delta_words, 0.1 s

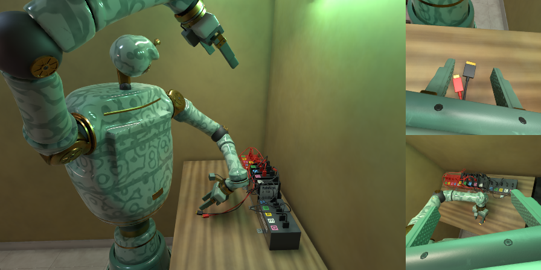R 47 8 633, 53 69 49, 44 27 -86, 110. L -9 638 861, -72 68 14, 19 0 98, 56. Base. Camera 700, -1 34 94, 100 2 0

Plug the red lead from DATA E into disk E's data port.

R right 0 L left 4 down 6 away 1 cw 1 close 24 B500500500
